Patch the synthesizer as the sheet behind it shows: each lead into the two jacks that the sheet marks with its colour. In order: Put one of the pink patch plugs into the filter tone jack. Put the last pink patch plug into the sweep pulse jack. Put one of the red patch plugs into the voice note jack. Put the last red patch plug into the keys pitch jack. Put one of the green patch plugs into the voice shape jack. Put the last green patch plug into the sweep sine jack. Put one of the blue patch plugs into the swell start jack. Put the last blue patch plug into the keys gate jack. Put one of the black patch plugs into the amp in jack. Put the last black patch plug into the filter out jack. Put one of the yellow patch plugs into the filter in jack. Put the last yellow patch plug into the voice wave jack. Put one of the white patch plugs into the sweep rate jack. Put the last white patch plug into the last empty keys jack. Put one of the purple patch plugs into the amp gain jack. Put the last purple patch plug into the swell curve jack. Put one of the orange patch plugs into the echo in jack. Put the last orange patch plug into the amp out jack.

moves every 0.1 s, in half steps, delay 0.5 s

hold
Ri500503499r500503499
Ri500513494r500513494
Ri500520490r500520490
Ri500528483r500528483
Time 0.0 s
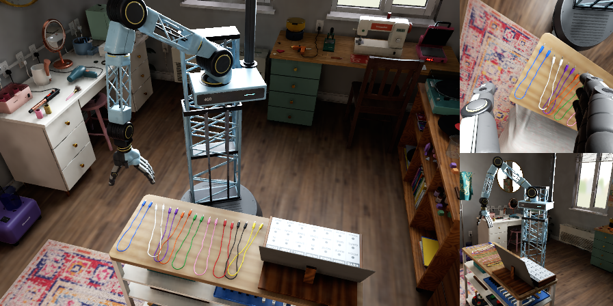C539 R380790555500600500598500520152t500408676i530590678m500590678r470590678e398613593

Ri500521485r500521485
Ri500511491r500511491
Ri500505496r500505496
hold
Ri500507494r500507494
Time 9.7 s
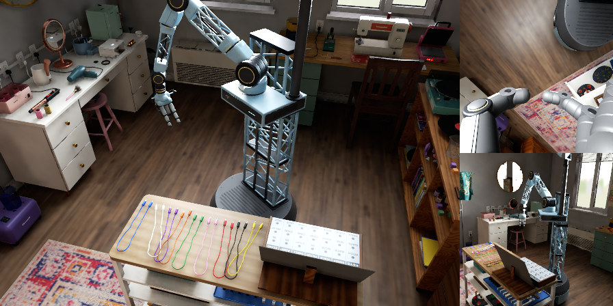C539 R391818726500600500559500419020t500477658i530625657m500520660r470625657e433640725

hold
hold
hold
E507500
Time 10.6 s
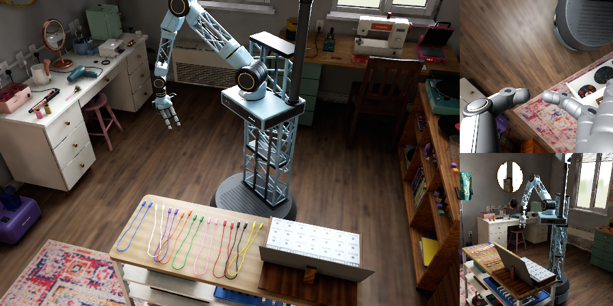C539 R391823726500600500559500419020t500477658i530625657m500520660r470625657e434647725

E649500
E646500
E631500
E606500
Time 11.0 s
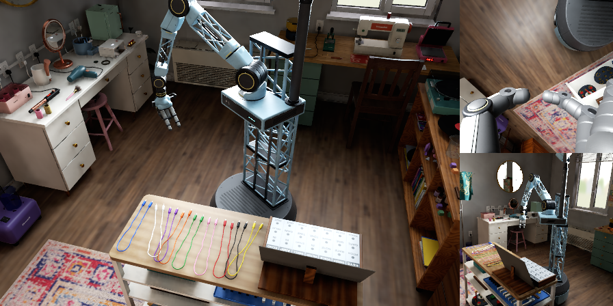C539 R391824726500600500559500419020t500477658i530625657m500520660r470625657e434647725

E571500
hold
hold
hold
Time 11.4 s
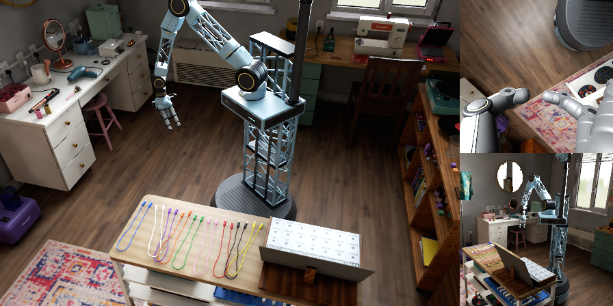C539 R391824726500600500559500419020t500477658i530625657m500520660r470625657e434647725

hold
hold
hold
hold
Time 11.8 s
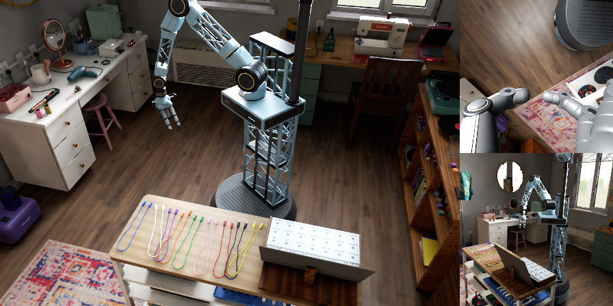C539 R391824726500600500559500419020t500477658i530625657m500520660r470625657e434647725

R506500492500504500500t500498500m500502501
R511502477500510500500
R524504447500524500500m500502500
R536506417497538499500
R546506397497546499500
R551506388497550499500
R553506386497552499500
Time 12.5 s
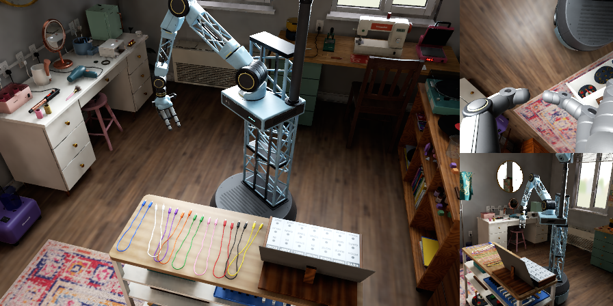C539 R391824726500600500558500419021t500477658i530625657m500521660r470625657e434647724

R553506386497554499500
R553508386497552499500
R553508386497552499500
R553508386496552499500
